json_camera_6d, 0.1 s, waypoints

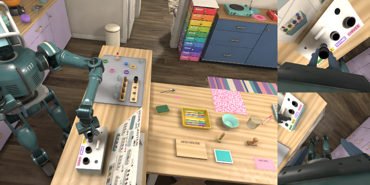R -540 125 803, -7 68 73, -67 51 -54, 110. L -271 234 1052, -9 68 73, -88 29 -38, 30. Base. Camera 1084, 7 -69 -72
{"right": {"position": [-0.540, 0.125, 0.803], "rotation": [0.743, 0.521, -0.420, -0.666, 0.510, -0.545], "gripper": 0.110}, "left": {"position": [-0.271, 0.234, 1.052], "rotation": [0.473, 0.671, -0.572, -0.877, 0.294, -0.380], "gripper": 0.030}, "base": [0.000, 0.000, 0.000]}

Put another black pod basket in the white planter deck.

{"right": {"position": [-0.540, 0.126, 0.803], "rotation": [0.743, 0.521, -0.420, -0.666, 0.510, -0.545], "gripper": 0.110}, "left": {"position": [-0.273, 0.254, 1.073], "rotation": [0.477, 0.669, -0.571, -0.875, 0.298, -0.381], "gripper": 0.027}, "base": [0.000, 0.000, 0.000]}
